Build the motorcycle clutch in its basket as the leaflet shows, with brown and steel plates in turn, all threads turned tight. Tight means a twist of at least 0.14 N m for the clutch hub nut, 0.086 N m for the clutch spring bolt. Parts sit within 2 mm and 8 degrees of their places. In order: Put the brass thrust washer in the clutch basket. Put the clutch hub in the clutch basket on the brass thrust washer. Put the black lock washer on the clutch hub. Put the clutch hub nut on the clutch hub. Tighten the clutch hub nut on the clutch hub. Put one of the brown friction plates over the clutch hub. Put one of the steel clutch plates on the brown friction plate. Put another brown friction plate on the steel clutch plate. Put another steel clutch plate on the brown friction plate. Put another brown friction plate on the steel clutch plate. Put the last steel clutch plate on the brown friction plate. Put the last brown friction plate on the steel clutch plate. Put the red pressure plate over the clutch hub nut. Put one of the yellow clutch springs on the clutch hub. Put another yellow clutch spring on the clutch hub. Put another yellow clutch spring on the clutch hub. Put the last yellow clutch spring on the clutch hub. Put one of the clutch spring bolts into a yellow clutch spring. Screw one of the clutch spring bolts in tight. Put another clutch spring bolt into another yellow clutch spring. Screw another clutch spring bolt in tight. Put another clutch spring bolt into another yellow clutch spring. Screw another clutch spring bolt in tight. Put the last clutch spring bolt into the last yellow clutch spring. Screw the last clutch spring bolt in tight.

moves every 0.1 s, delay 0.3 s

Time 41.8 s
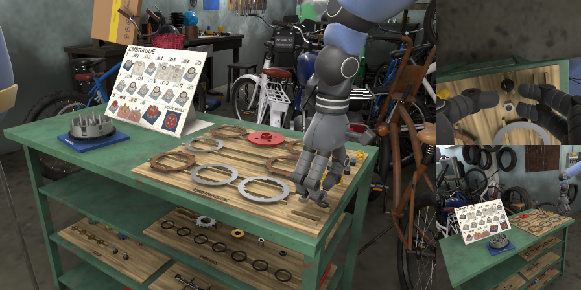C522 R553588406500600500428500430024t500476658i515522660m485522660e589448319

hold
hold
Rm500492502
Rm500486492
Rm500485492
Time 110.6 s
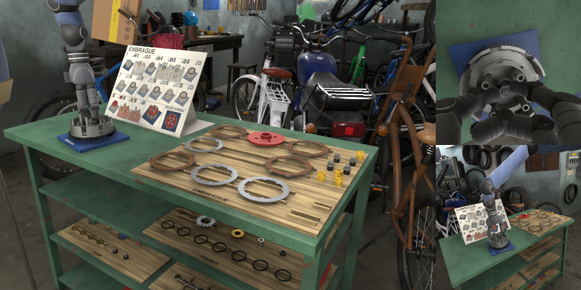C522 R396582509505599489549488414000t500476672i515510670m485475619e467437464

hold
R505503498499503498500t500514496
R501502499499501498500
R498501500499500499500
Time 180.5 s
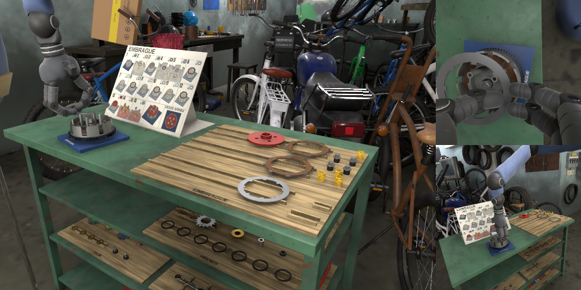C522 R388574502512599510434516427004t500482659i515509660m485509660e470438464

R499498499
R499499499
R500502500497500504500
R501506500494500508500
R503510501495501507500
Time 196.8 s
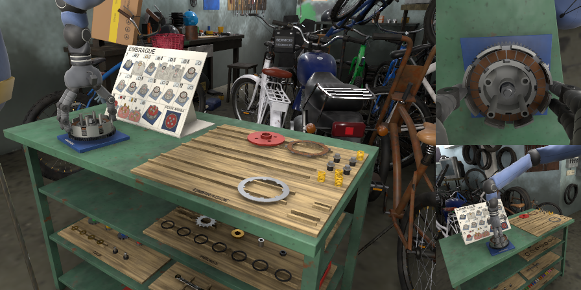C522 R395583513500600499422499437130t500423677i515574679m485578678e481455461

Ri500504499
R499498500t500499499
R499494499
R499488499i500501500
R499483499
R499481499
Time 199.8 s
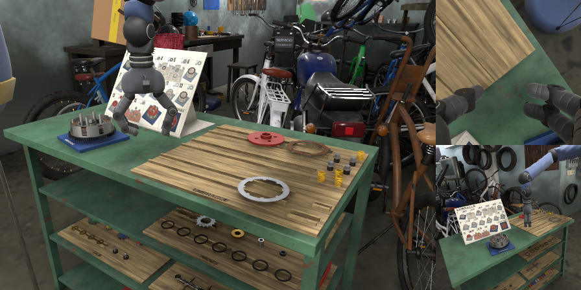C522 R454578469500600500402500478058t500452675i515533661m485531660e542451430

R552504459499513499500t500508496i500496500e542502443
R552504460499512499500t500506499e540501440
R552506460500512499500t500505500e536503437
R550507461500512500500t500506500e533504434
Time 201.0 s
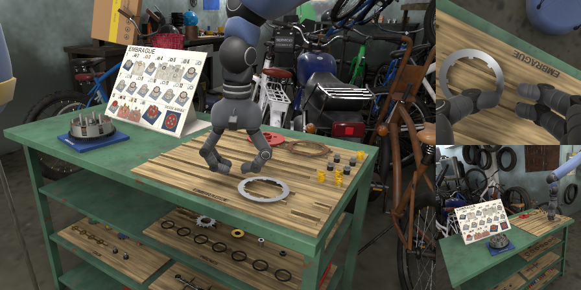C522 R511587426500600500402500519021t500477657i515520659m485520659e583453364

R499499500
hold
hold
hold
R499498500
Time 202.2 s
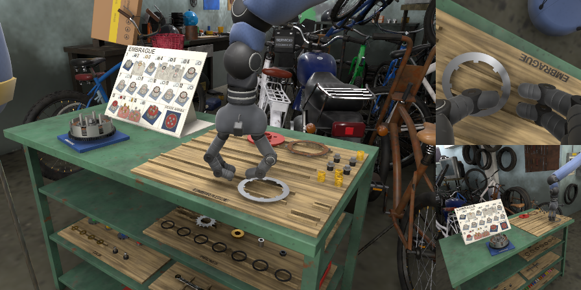C522 R512589425500600500402500519023t500476659i515522660m485522660e584455362

R501516498e501511497
R500509500e501503499
R498506499
hold
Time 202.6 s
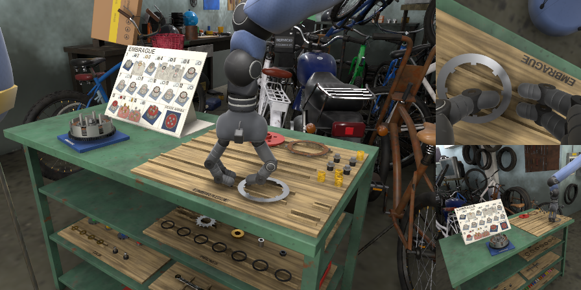C522 R513593424500600500402500519023t500476659i515522660m485522660e584458361

hold
hold
hold
hold
R499499499
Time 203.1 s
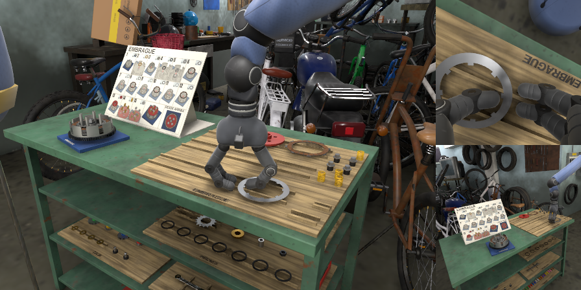C522 R513596425500600500402500519023t500476659i515522660m485522660e584458362

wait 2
Rt500506500i500495500m500495500
hold
R499499499i500495500m500495500
Rt500504500i500495500m500495500
Ri500495500m500495500
Rt500504499i500495500m500495500
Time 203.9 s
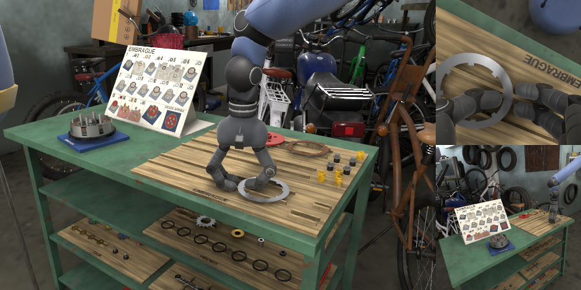C522 R513596425500600500402500519015t500480659i515518660m485517660e584458362

Rt500499499i500495500m500495500
R498499498i500499500m500495500
Rt500503498i500499499m500500499
Rt500506498i500499499m500500499
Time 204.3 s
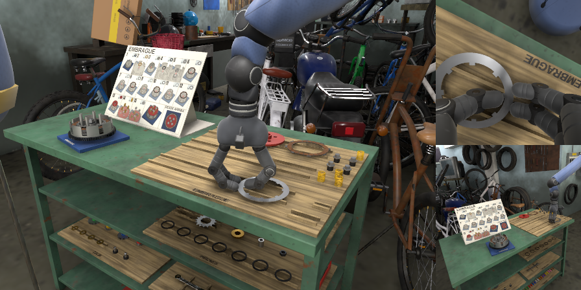C522 R513596425500600500402500519009t500481660i515513660m485512660e584458362

R499496498i500498499m500500499
R498492498
R497485498i500497499m500498500
R498479499t500504498m500497499
R499477500
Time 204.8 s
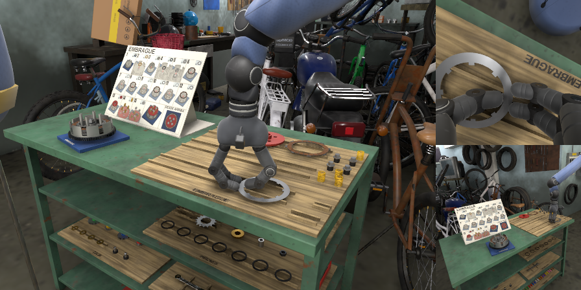C522 R513595425500600500402500519008t500482659i515512660m485511659e584458362

R499480500
R498487500500500500500
R499493500
hold
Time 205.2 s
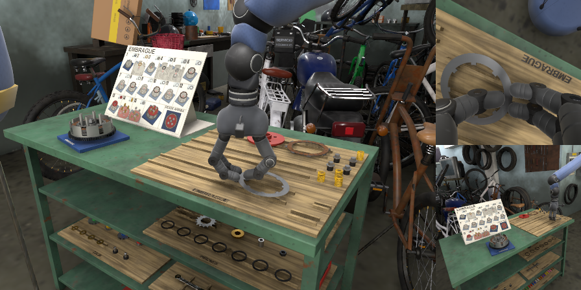C522 R513588424500600500402500519004t500483659i515510659m485510659e585456359

hold
hold
R492491504
R483484510500498500500
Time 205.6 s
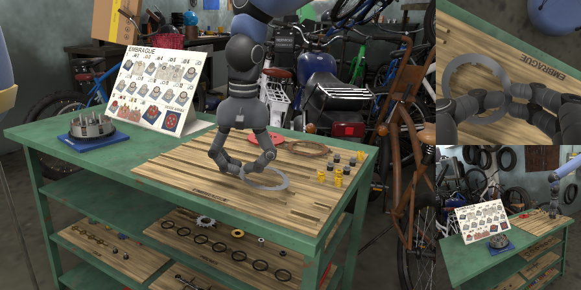C522 R513585424500600500402500519004t500483659i515510659m485510659e585454358

R470482518500494499500e492493533
R460485523501491498500e484493549
R450487529501489498500i500499500e478496560
R444489533501487498500e472498566
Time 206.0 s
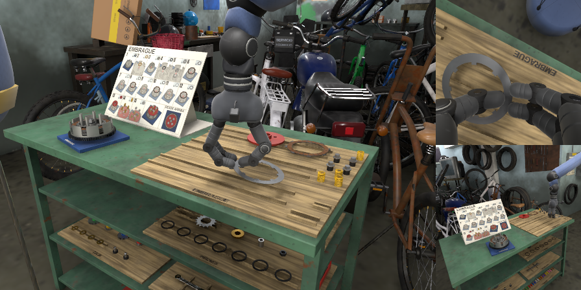C522 R509581427500600500401500517004t500483659i515510659m485510659e584454362

R441491534501486498500m500498499e466498569
R441493534501486498500e461500567
R441495534501487498500e458500564
R441495534502487498500e454501560
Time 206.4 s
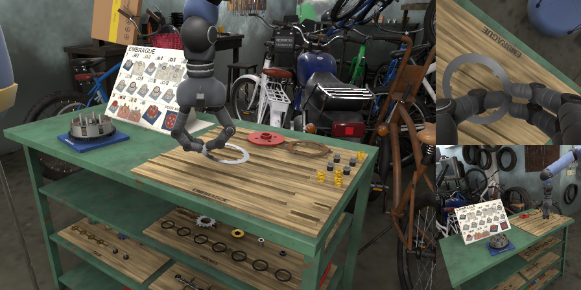C522 R488577440502600502400502500004t500483659i515510659m485510659e575451387

R442496534502486498500e453500555
R442496534501486498500e449502552
R442497534501486497500e447499550
R441497534501487497500
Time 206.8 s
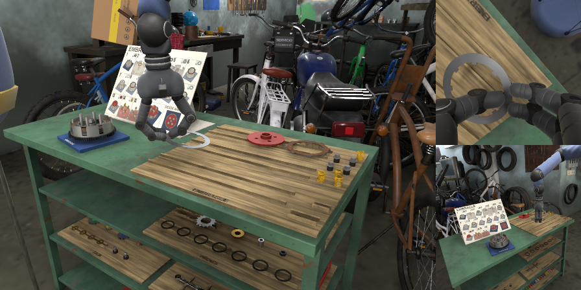C522 R464575455505600504402506481004t500483659i515510659m485510659e556451415

R441496534501487497500
R441496535501486498500
R442497534502486498500e443497533
R443497534502486497500
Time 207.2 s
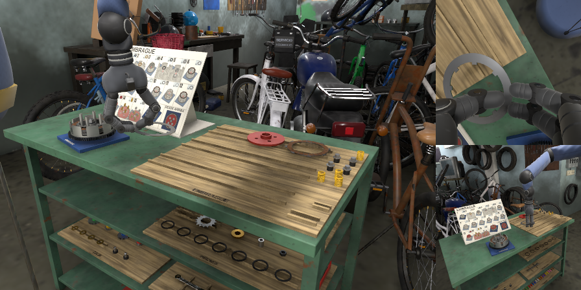C522 R440575470508600506408509462004t500483659i515510659m485510659e533450438

R442496534501487497500
R443498533501487497500e438498524
R448498531501489498500i500500501
R454498528501491498500
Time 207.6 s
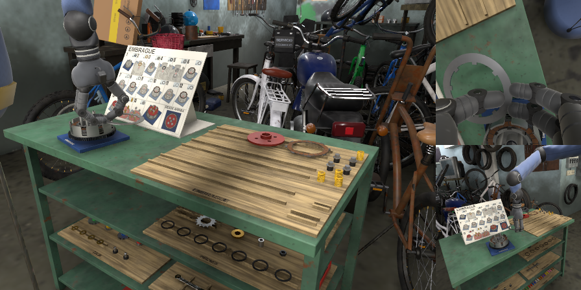C522 R413574486510599508419513442004t500483660i515510659m485510659e501449456

R462499522501495499500
R470500518
R479501513
R486501508
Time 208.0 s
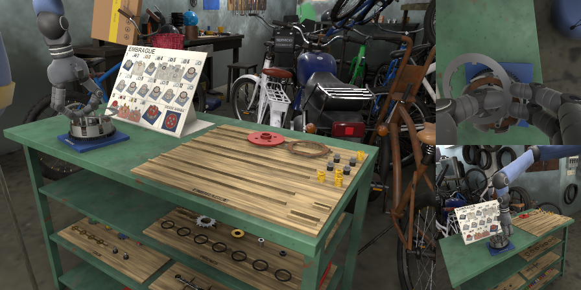C522 R395574497512599509428515433004t500483659i515510659m485510659e483449461

R492500503
hold
hold
R499499499501500500500
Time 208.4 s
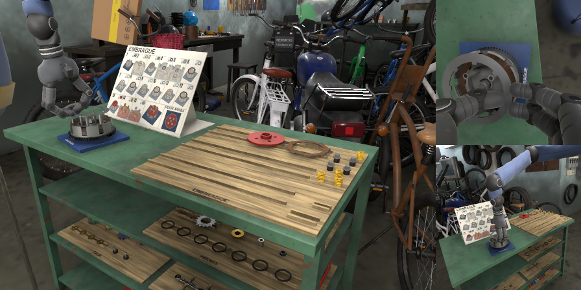C522 R387575502512599510428515432004t500483659i515510660m485510659e473450463

R499499499
hold
R499500499
R500508500499500500500
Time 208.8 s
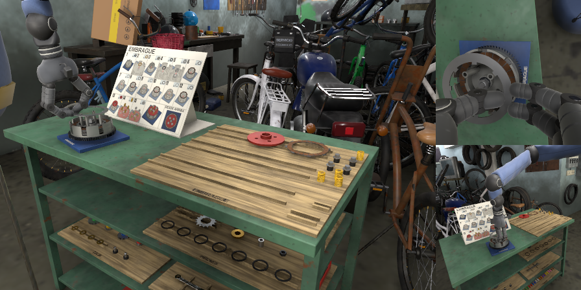C522 R387575502512599511428516432004t500483659i515510660m485510659e472450464

R500516500
R500517500499499500500
R499511500
R499505499
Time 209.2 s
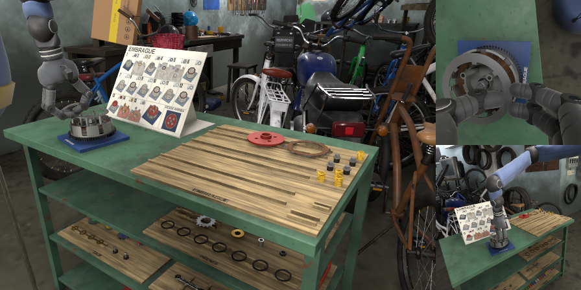C522 R387577502512599510428515432004t500483659i515510660m485510659e472451463

Re480462504
Re480460503
Re480460504
Re480461503
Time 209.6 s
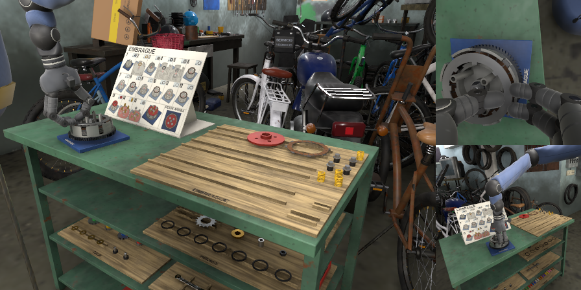C522 R387582503511599509429515432004t500483659i515510660m485510659e472455463

Re480461503
hold
Re496497501
R499499499500501499500e495494501
Re495496501
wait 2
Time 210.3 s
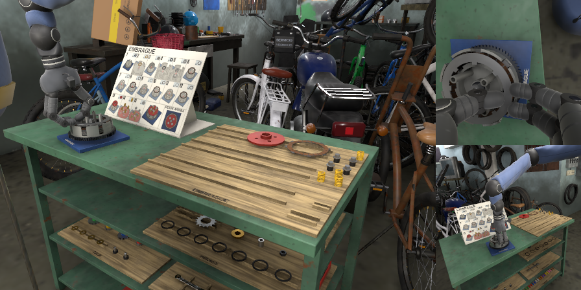C522 R387582502512599509428515432004t500483659i515510660m485510659e471454463

hold
Rt500503498
Rt500501499m500499499
Rt500499500i500501500m500501500
R499499499500500500500t500498500i500503500m500503500
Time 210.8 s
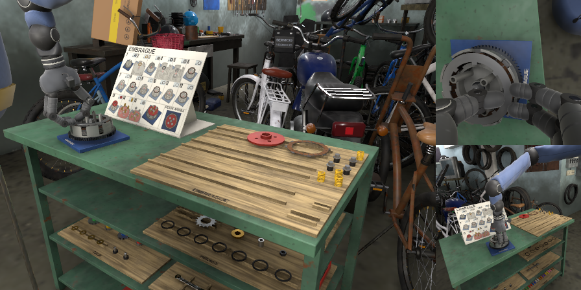C522 R387582502512599509428515432004t500483659i515510660m485510659e470453464

Rt500496500i500504500m500504500
Rt500495500i500505500m500505500
Rt500494499i500508500m500508500
Rt500497499m500507501
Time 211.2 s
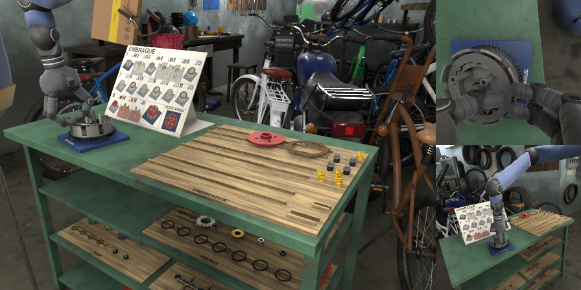C522 R387582502512599509428515432007t500482660i515512660m485511659e470453464

Rt500500499
hold
R499497500
R499491500m500501500e496486501
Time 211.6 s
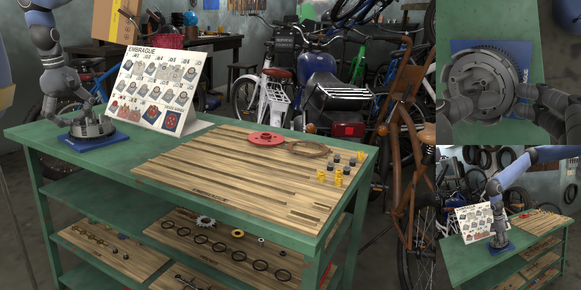C522 R387582502512599509428515432020t500476659i515519660m485519659e470453464

R499484499
R499480499
R499482499e499479500
R500487500
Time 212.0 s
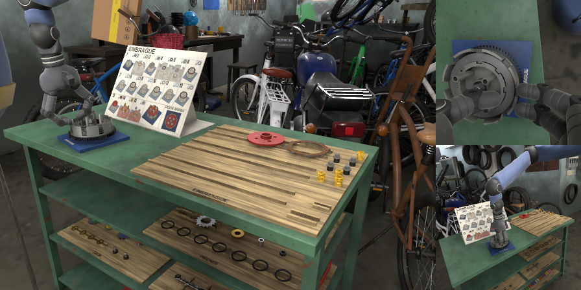C522 R387580503512599509428515432020t500478658i515520660m485520660e470451464

R499494499
hold
hold
hold
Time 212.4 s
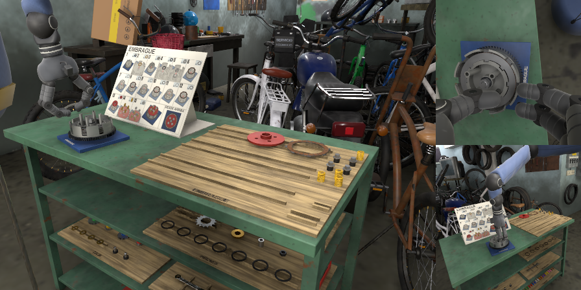C522 R387574502512599509428515432021t500478658i515520660m485521660e469442464

hold
R509497498t500492500i500509500m500509500
R522496497t500485503i500517505m500517505
R535496496500501501500t500483511i500524518m500524518
R544498495499502501500t500473517i500521515m500520515
